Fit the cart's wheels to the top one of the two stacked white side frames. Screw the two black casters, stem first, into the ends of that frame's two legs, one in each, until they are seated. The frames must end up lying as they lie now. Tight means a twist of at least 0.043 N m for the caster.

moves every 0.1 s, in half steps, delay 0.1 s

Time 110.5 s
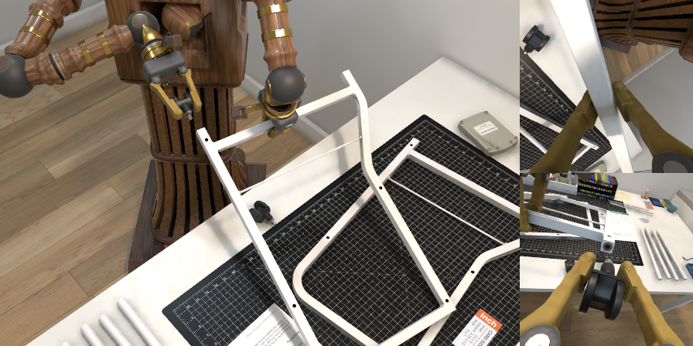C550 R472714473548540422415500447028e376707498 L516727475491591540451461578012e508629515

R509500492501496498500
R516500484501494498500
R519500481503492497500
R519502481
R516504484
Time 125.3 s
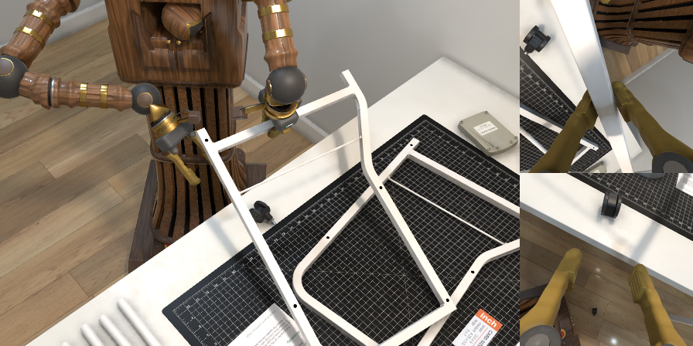C550 R480765471562568460446499416060e373710500 L516727475490591539451461578012e508629515

R582542455499496497500e593516484
R579528456e595504485
R574514459e590496487
R567506463
R553500473
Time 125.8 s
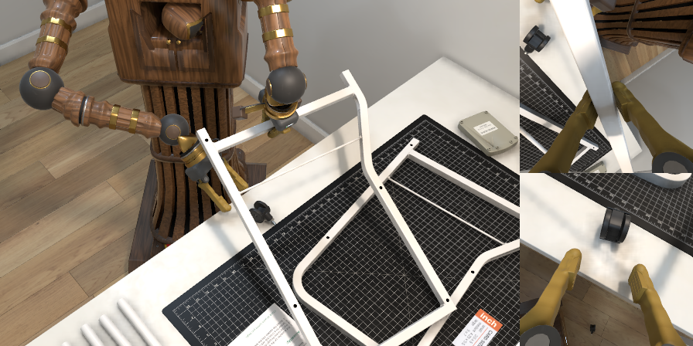C550 R498775461564567462449500414060e392715497 L516728475490591539451461578012e508629515

R538498481
R520496492500500500500
hold
R501498504
hold
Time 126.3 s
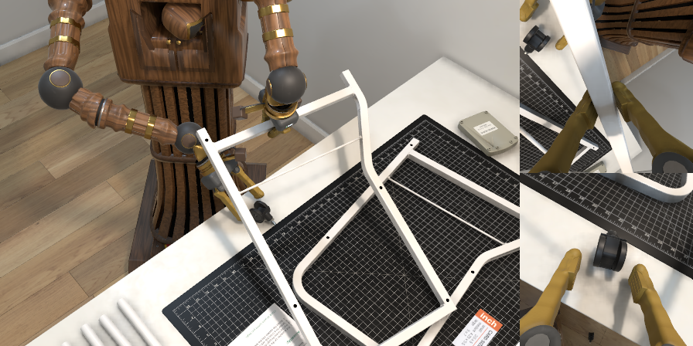C550 R506775456564566462449500414060e401714496 L516727475490591539451461578012e508629515

hold
R500500506
hold
R508502502
R515504499
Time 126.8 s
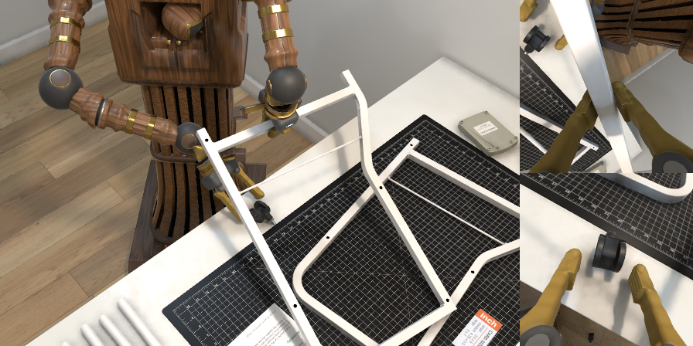C550 R506775456564566462449500414060e401714496 L516727475490591539451461578012e508629515

R528510490
R538512487
R543512484
R538510485
R528508490
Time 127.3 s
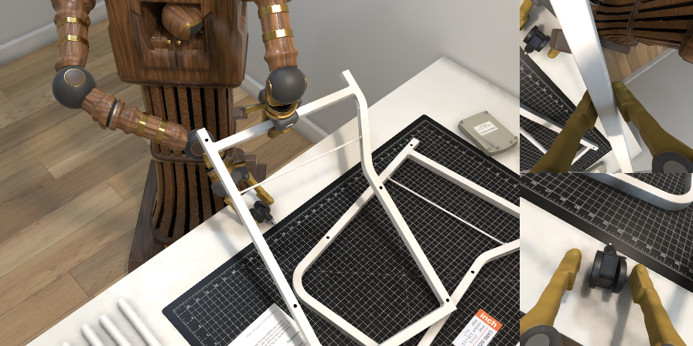C550 R513777452565566462449500414060e410713497 L516727475490591539451461578012e508629515

R518506497
R509506505
R504504508
hold
hold
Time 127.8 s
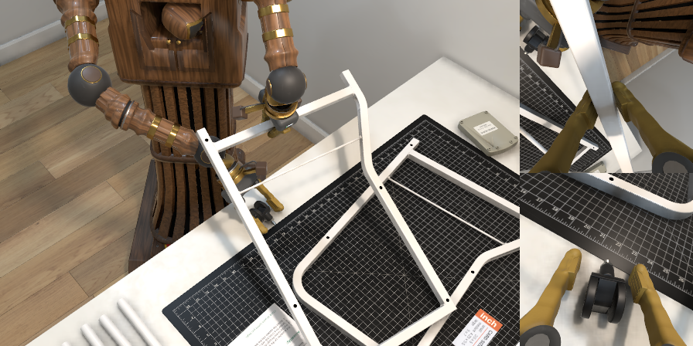C550 R518779449564566462449500414060e417713498 L516727475490591540451461578012e508629515

R498504514502498501500
R498504514502498501460
R498504514502498501460
R498504514502498501460
R499504516502498501460
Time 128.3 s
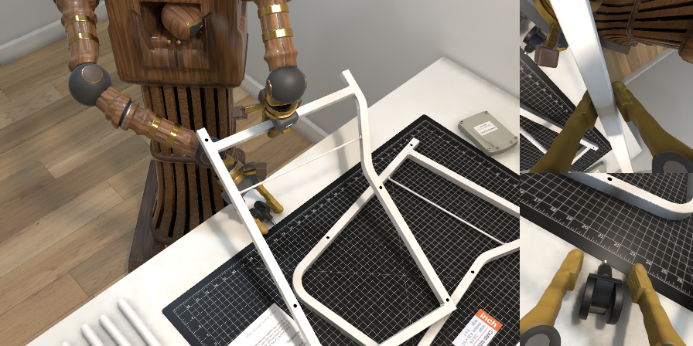C550 R517779448564566462449500414050e417712498 L516727475490591540451461578012e508629515

R498502518502498501470
hold
R497502516
hold
hold
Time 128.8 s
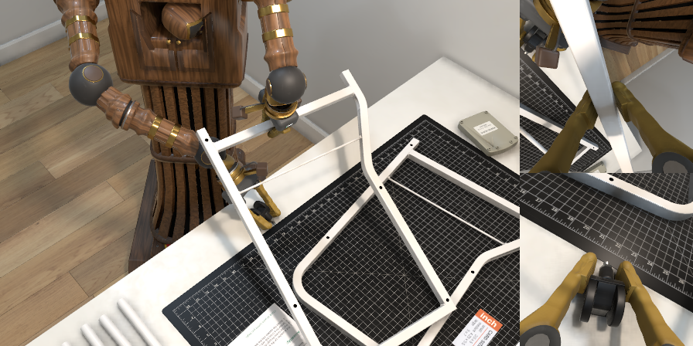C550 R518779449565566462450500414026e417712498 L516727475490591540451461578012e508629515

R491500516
R483496520
R468488527
R453480535
R437480545500500500500
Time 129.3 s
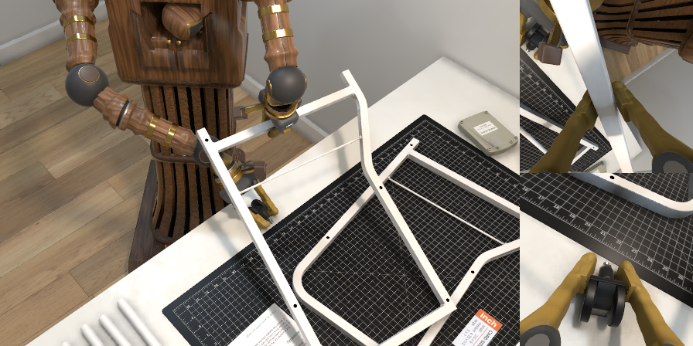C550 R516778450565566462449500414026e414712497 L516727475490591540451461578012e508629515

R425484551
R414486556500500500500
R409486559
R404476563498502499500
R399466564498506499500
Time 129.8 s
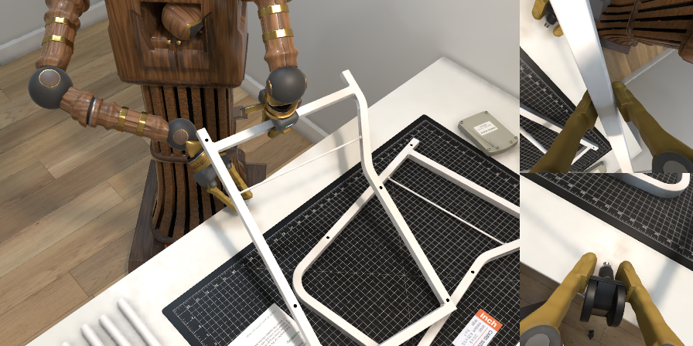C550 R499774459565566461449500414026e393714497 L516727475490591540451461578012e508629515

R399450564497510497500
R408436558495512496500
R423420551492516493500
R440406542490520491500e438492524
R459392531489526488500
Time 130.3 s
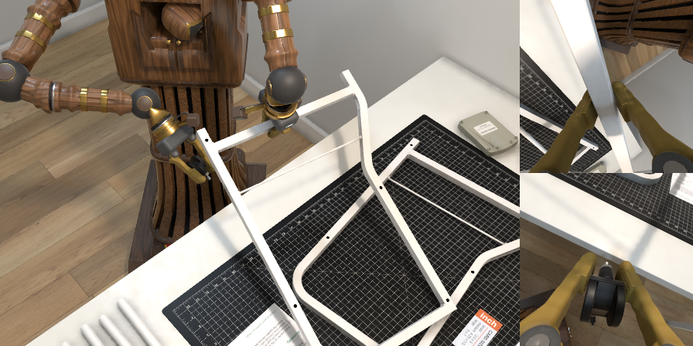C550 R478762472563562454442499418026e369713502 L516727475490591540451461578012e508629515

R471382524485530487500
R479370519483534486500
R484366518483536486500
R489370513483532486500
R496382507485528487500e532468479
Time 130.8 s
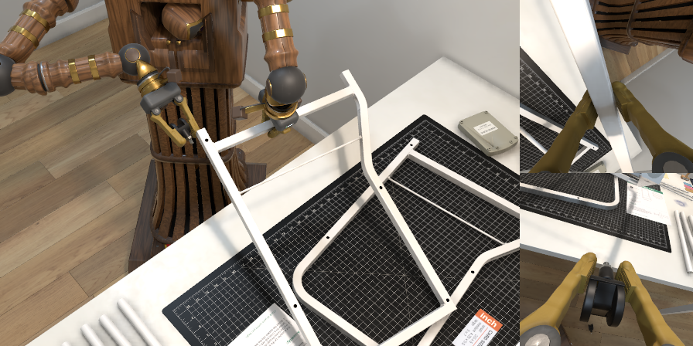C550 R470736477557551435425498434026e366710503 L516727475490591540451461578012e508629515

R502396501489524490500e532468479
R506412494492520493500
R513440487494514494500
R516464482
R514486483
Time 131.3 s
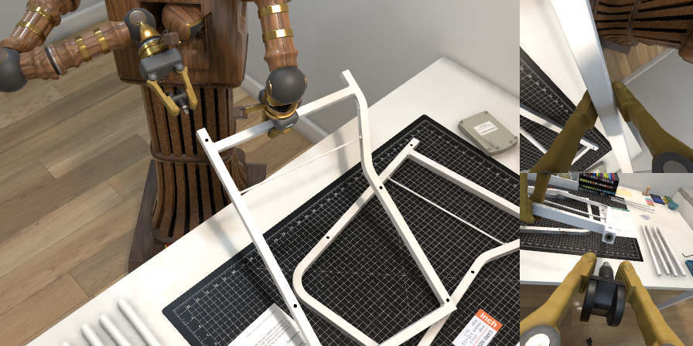C550 R470714476547541422415499448026e375702498 L516728475490591540451461578012e508629515

R510496489498502499500
R506502496
hold
hold
hold
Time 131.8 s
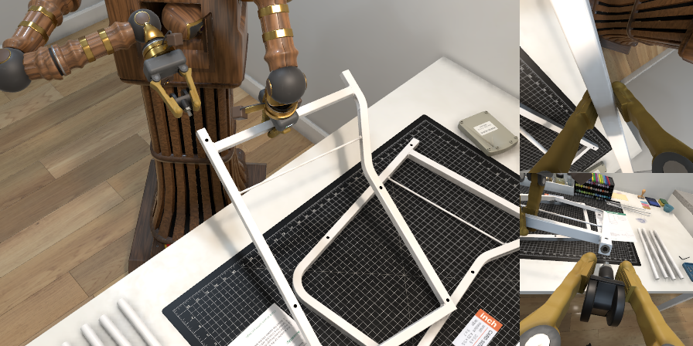C550 R472713472546539421414500449026e377701497 L516727475490591540451461578012e508629515

R506500500500498500500
R511502493
R516506482500498500500
R520508477500498500500
R520510477498496499500
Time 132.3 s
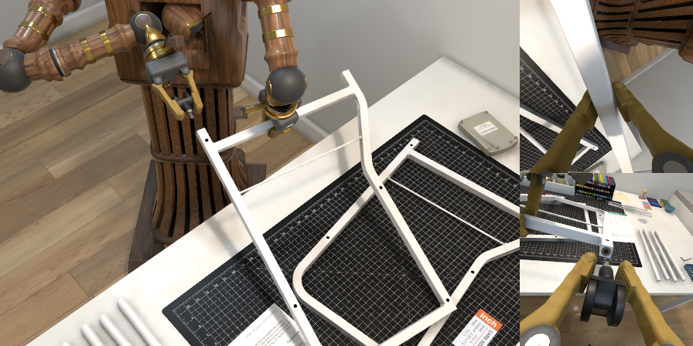C550 R474714471547539421414500449026e377702497 L516727475490591540451461578012e508629515

R517508480
R513506487
R509504492
hold
hold
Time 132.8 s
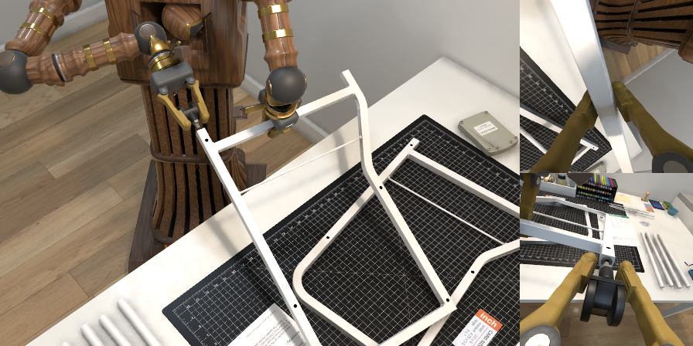C550 R477716466549539422415500447026e378703497 L516727475490591540451461578012e508629515

hold
hold
R501498503501500498500
R501500503501502498500
R502500501
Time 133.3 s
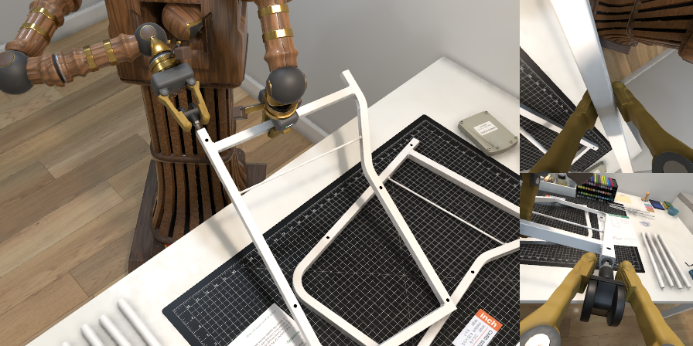C550 R477716465549539422415500447026e378703497 L516727475490591540451461578012e508629515

R502500501
R504500501
R504500501
R504500501
R502500501
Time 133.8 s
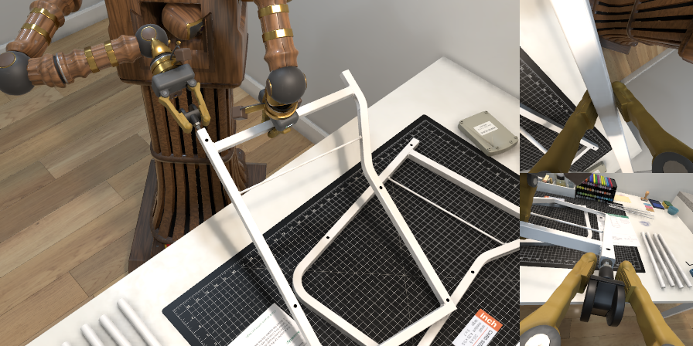C550 R478716465548538421415501448026e379703497 L516727475490591540451461578012e508629515

R502500501
R502500501
hold
hold
hold
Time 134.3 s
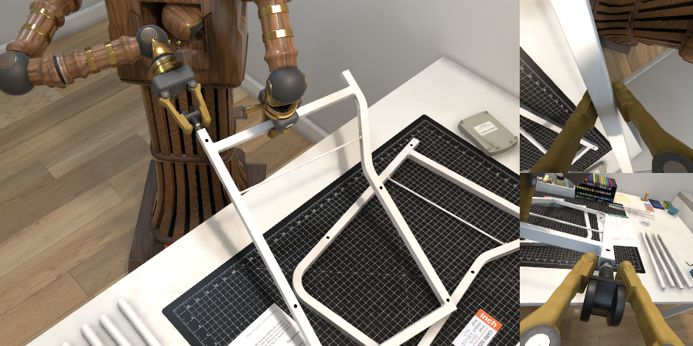C550 R478717464548538421415501448026e379703497 L516728475490591539451461578012e508629515

R503500503500500500519
hold
hold
hold
R501498504501500503500
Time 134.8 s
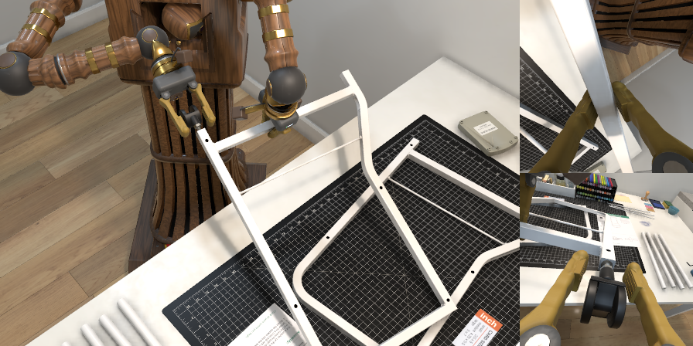C550 R478717464548539421415501448045e379704497 L516728475490591539451461578012e508629515

R501498503511500512500
R501496503522500524503
R502492501531498535500
R503490503538498540505
R501490503540498540500
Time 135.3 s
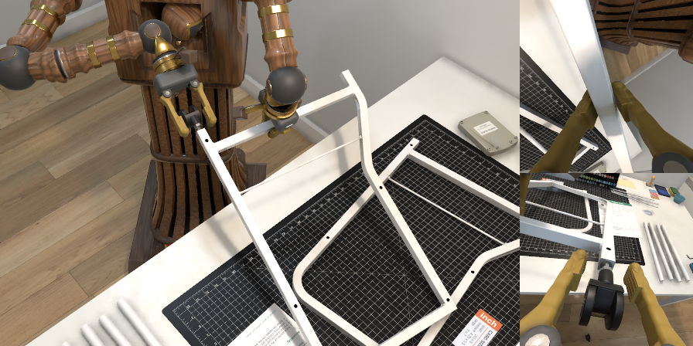C550 R478717463543552426415496447048e382697495 L516728475490591540451461578012e508629515

R503490505541500534500e542458493 Le500524473
R500494506539504515500
R498498506537510491500
R496500505533516475500
R495500503530518472495
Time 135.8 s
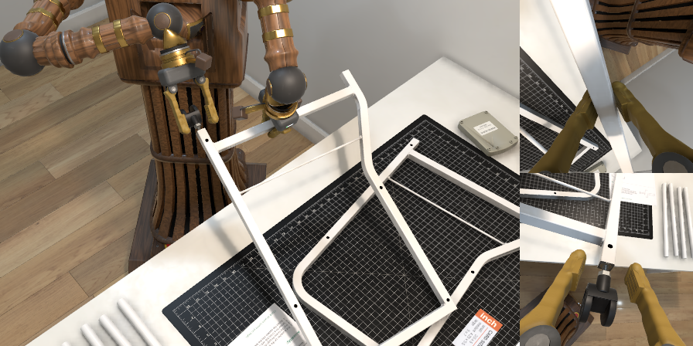C550 R478715463531578446415497447050e389687493 L516728475490591540451461578012e508629515

R499498504514508488500
R501500504496496507490
R503500505481488521500
R503500505476484528496
R503500505476484530500
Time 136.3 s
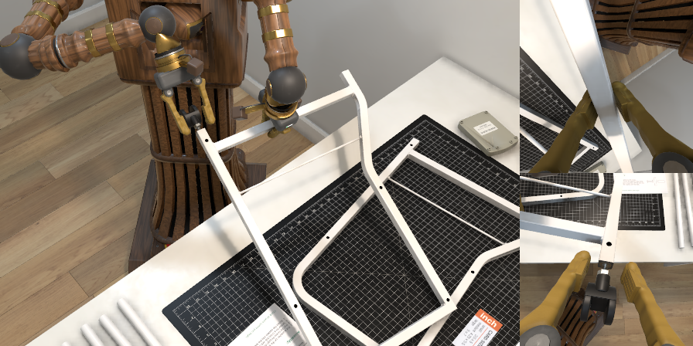C550 R478716463533580451413505451040e388689494 L516728475490591540451461578012e508629515

R503498505479486527500
R503498505486492517500
R503498505493496508500
hold
hold
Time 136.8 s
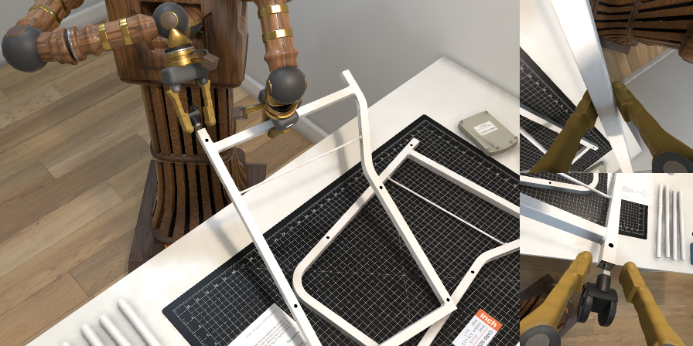C550 R479716463525578442419484444036e392684493 L516728475490591540451461578012e508629515

hold
hold
R498498506501500498486
R496498507501500498473
hold
hold
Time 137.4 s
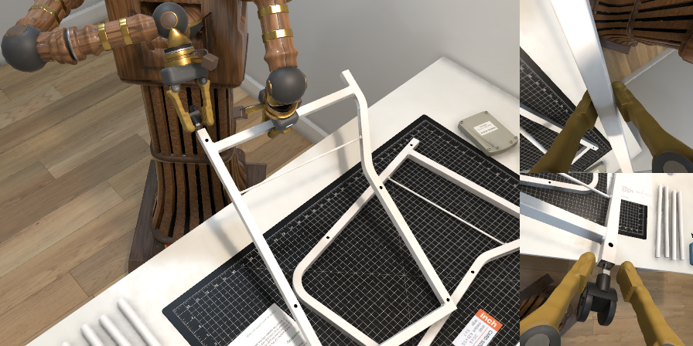C550 R478716463525578442419484444021e391684493 L516728475490591540451461578012e508629515

R498496506
hold
R499498504500500500494
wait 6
R501498503
R501500503
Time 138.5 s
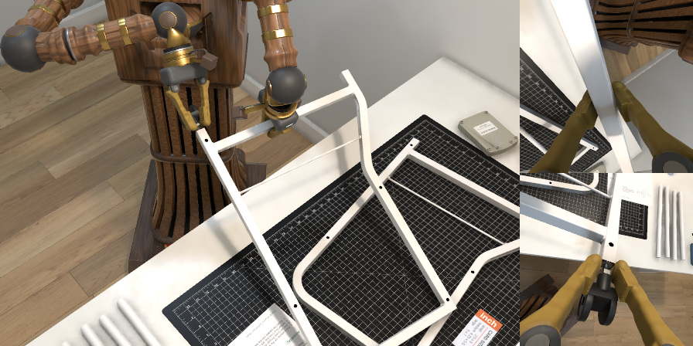C550 R478716463525578442419485444014e391684493 L516728475490591540451461578012e508629515

hold
R501500503501502498500
R499500502510508482500
R499498502522518465500e470554503
R497498501528524452500
R497498501532528447500
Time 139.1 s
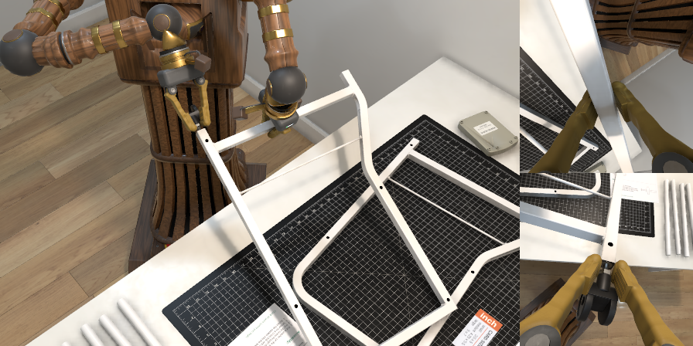C550 R478716463532578447414500448014e389687493 L516728475490591539451461578012e508629515

R497498501532528447500
R497500501531528449500
R497500501528524452500
R497500503524522459500
R499500504515514473500
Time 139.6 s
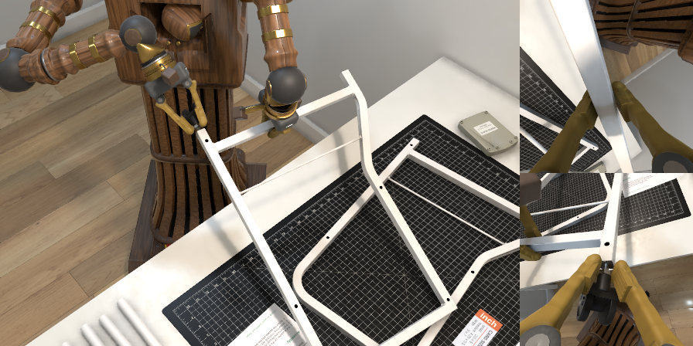C550 R477716463553573457415544471014e380700496 L516728475490591540451461578012e508629515

hold
hold
hold
hold
R499500502512510483500
R499500502522520463500
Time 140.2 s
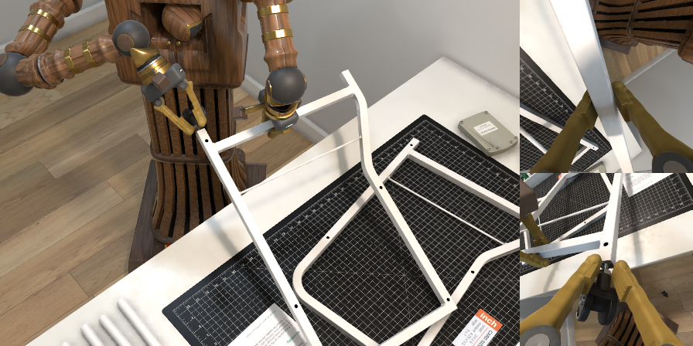C550 R477716463557570458418553478014e377705497 L516728475490591540451461578012e508629515

R499502502531526449500e476578530
R497502503532528445500
R499502504533530443500
R499502504535530444500
R499502504536530442500
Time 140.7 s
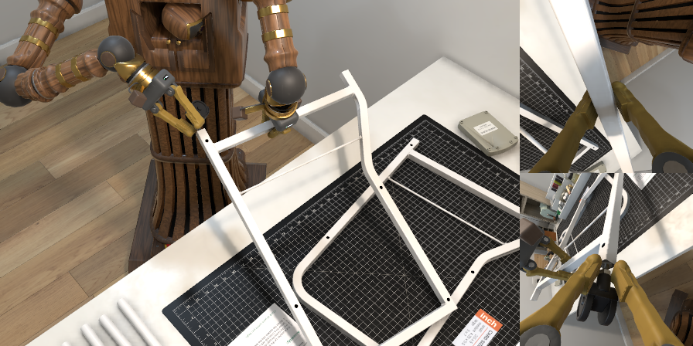C550 R477717463574554459444583508014e372719503 L516728475490591540451461578012e508629515

R499502504535530444500
R499502504535530444500e497570547
R501502504533530443500e500564546
R501502504533530443500e500556544
R503502505535530444500
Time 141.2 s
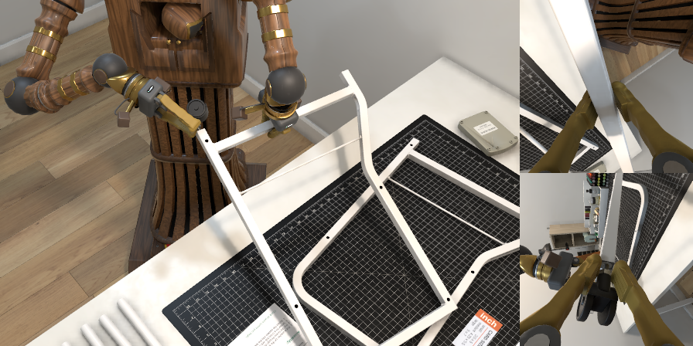C550 R477717463583530452490591540014e371736514 L516728474490591540451461578012e508629515

R503502505535528444500
R502502507535528444500
R502502507531526449500
R503500505527524456500
R501500504517516472500
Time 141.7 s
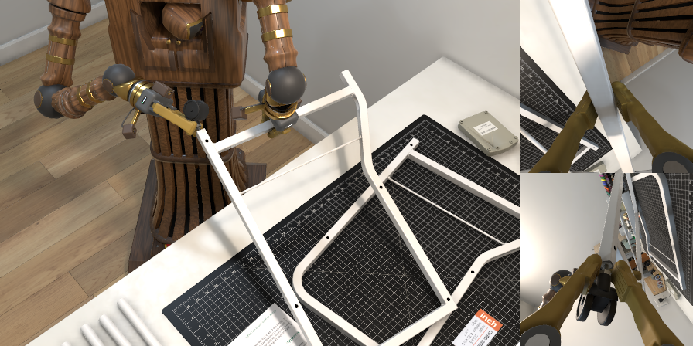C550 R477718463579508440537572559014e379754530 L516728475490591539451461578012e508629515

R501500504509508486500
hold
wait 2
R500498506
R499496508
hold
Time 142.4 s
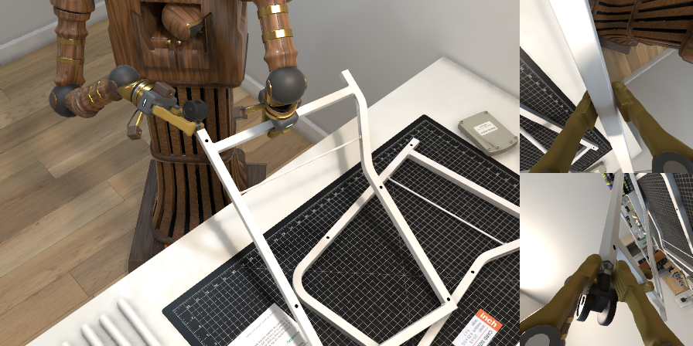C550 R477718463576505436547565560014e386760536 L516728475490591540451461578012e508629515

R499496508
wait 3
R498498506
R499498504500498500516
hold
hold
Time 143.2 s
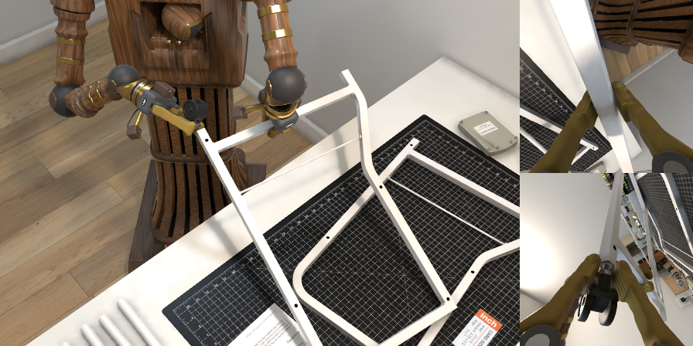C550 R476718463577505436547565561023e386760536 L516728475490591540451461578012e508629515

hold
R503498505496498505500
R503496505480484529500
R503494505464470560500
R497494501451458581500
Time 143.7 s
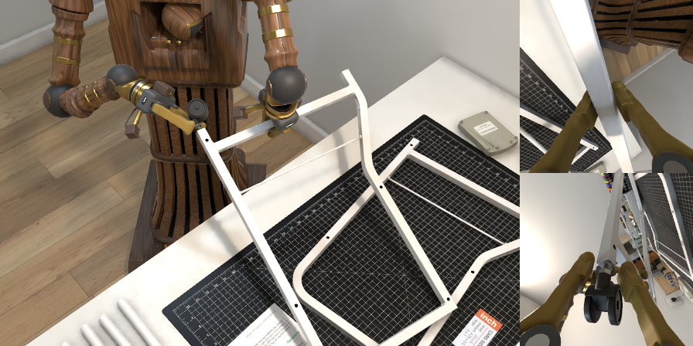C550 R477718464579508440537573558030e383758534 L516727475490591540451461578012e508629515

R496494501452458583500
R496496501466470560500
hold
hold
R501498504499498502500
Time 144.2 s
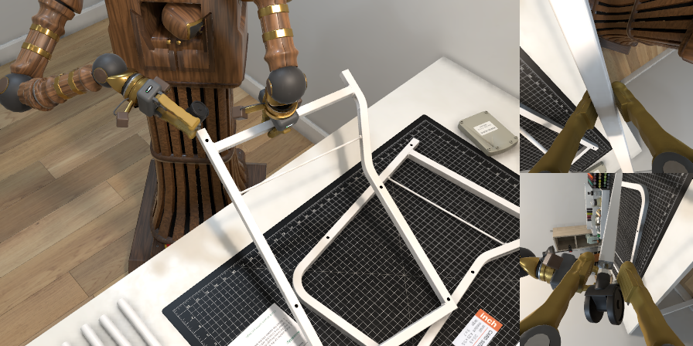C550 R476717463582531453488591539030e367733513 L516727475490591540451461578012e508629515

hold
hold
hold
R504498508478482535500
R506496508458464571500e504386436
R506494506444452595500e515350423
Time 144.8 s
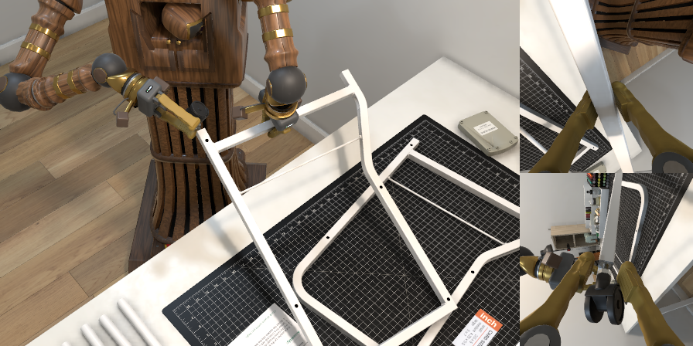C550 R476717463582534454482592536030e367730512 L516728475490591539451461578012e508629515

R504494506444452595500e532362435
R503494505461466567500
R501496504481482534500
hold
hold
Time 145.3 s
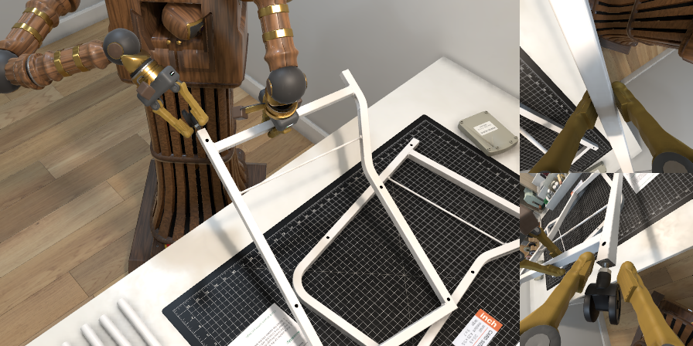C550 R477716463566563459429570493030e371705500 L516728475490591540451461578012e508629515

hold
R503496505484486530500
R503494503466470560500
R505492504451458581500
R504496506449456586500e573406477
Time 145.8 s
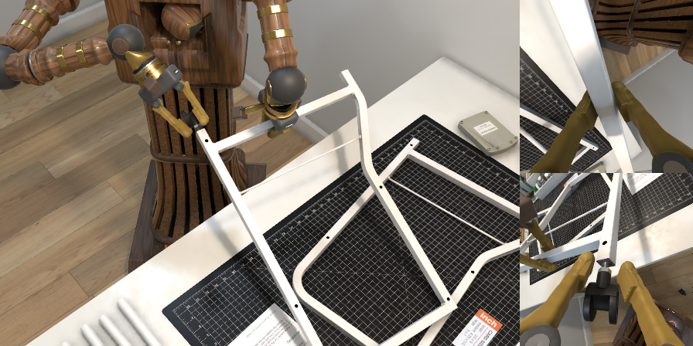C550 R477716463559569458420557481030e374698497 L516728475490591539451461578012e508629515

R502496507446456588500
R502496507450458585500
R503496505464472558500
R501498504484486530500
hold
